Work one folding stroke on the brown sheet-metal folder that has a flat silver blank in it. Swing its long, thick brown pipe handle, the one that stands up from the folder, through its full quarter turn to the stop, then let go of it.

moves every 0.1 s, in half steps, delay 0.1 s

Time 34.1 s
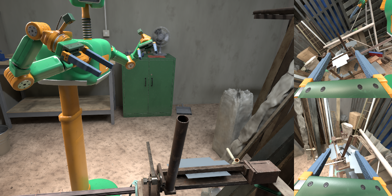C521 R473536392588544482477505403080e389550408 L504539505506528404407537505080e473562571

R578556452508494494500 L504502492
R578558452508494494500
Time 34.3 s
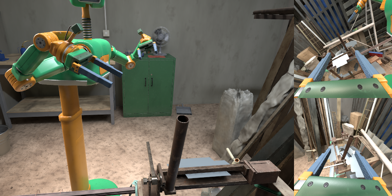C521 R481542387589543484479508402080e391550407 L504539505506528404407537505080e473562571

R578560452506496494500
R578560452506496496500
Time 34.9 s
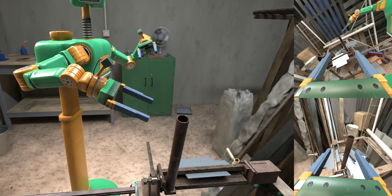C521 R507561375592539494486518403080e405547397 L504539505506528404407537505080e473562571

R580564456504496498500
R572558462498496502500
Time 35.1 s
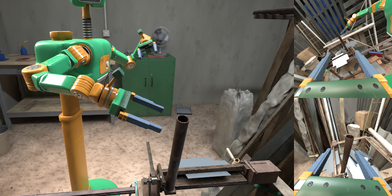C521 R515566372593537497488521403080e413545394 L504539505506528404407537505080e473562571

R554548465500500504500
R544546468
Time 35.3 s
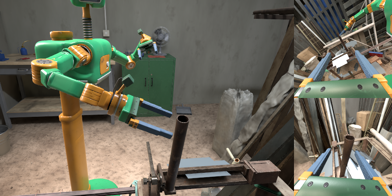C521 R521569370593537498490520402080e421540392 L504539505506528404407537505080e473562571

R545544470502502500500
R547538474
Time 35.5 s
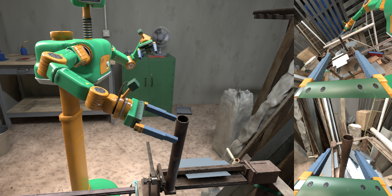C521 R525572369593537498490521403080e428535391 L504539505506528404407537505080e473562571

R549536477
R543530482500500500500
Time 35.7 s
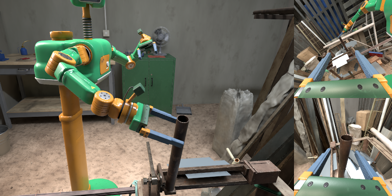C521 R529574368593536499490521403080e434535392 L504539505506528404407537505080e473562571

R531524484
R519518485
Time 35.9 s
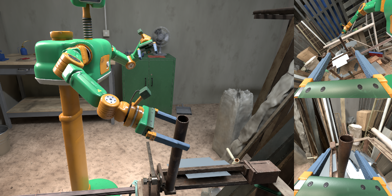C521 R533576368593536499491521403080e441537393 L504539505506528404407537505080e473562571

hold
R507512486502502500500
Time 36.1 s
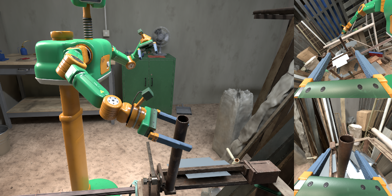C521 R533576368593536499490521403080e441537393 L504539505506528404407537505080e473562571

hold
hold
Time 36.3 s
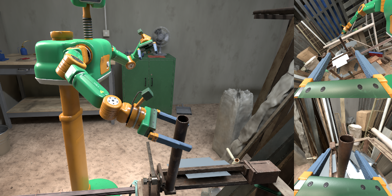C521 R533576368593536498490522403080e441537393 L504539505506528404407537505080e473562571

R501512486500500502472
R497512488500500502460
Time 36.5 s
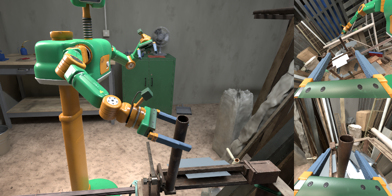C521 R533576367593536498490521403080e441537393 L504539505506528404407537505080e473562571

R499514488502500500460
R505514488502500500460
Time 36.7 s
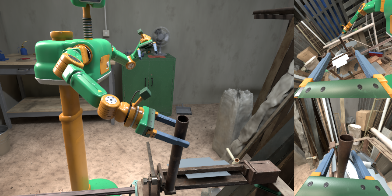C521 R532576367593536498490521403039e439537392 L504539505506528404407537505080e473562571

R507514488502500502461
hold
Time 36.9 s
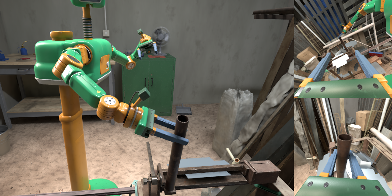C521 R531576367593536498490522403034e439537392 L504539505506528404407537505080e473562571

hold
R508512496
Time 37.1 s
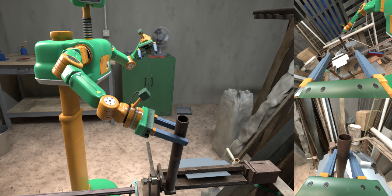C521 R531576367593536498490522403034e439537392 L504539505506528404407537505080e473562571

R506510506496498502500
R503506518490498501500
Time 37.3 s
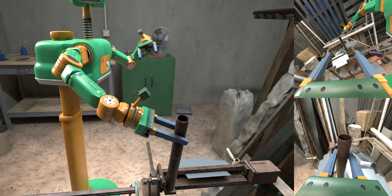C521 R531576367593536498490521403034e439537392 L504539505506528404407537505080e473562571

R502502538482498501500
R501500556476496499500
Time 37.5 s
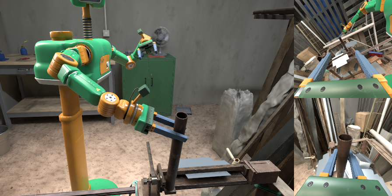C521 R531575370593536495489515402035e436536392 L504539505506528404407537505080e473562571

R497502568474494497500
R496502570470494498500e466508500
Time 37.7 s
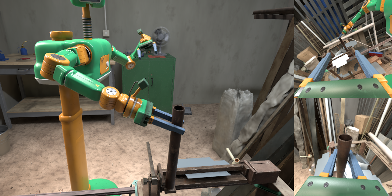C521 R530573377593534490488505401035e430536391 L504539505506528404407537505080e473562571

R496504574468492496500
R496506576466492494500
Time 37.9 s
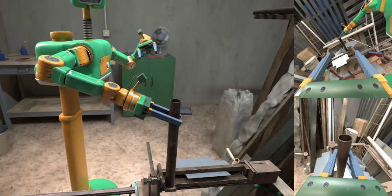C521 R529571386594532486488493401035e425538391 L504539506506528404407537505080e473562571

R494510580466492494500
R492516583464494496500 L502500494
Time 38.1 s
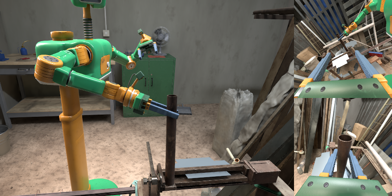C521 R528571395595527483488480403035e424538391 L504539505506528404407537505080e473562571

R492522581464494498500e564510503 Le486502509
R492526579464496500500e581520508
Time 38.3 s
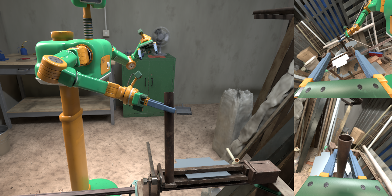C521 R527572404595522480488467406035e427538391 L504539505506528404407537505080e473562571

R492532575464496500500
R492538573464496500500
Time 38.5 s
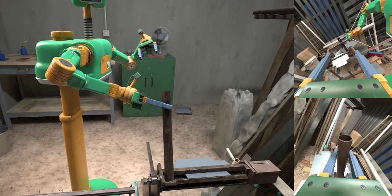C521 R526574413596518477487455412035e432540392 L504539505506528404407537505080e473562571

R492544571464496500500
R493548564464498500500
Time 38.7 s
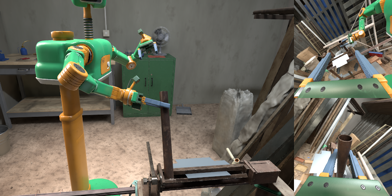C521 R525577422596513475486443419035e441544394 L504539505506528404407537505080e473562571

R493552560464498500500
R493556554464498502500
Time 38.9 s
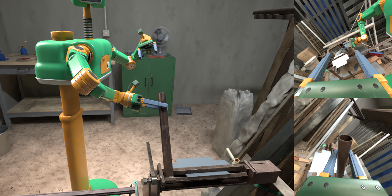C521 R524583432596506474485431429035e453553401 L504539505506528404407537505080e473562571

R494558548468498502500e552570575
R494558542470498504500e530572575 L503502490
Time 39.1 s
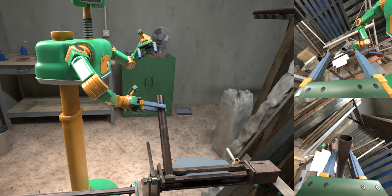C521 R524585435596502472483425436036e456556404 L504538505506528404407537505080e473562571

R493576558466498506500e518584583
R493584558468498506500e504584584
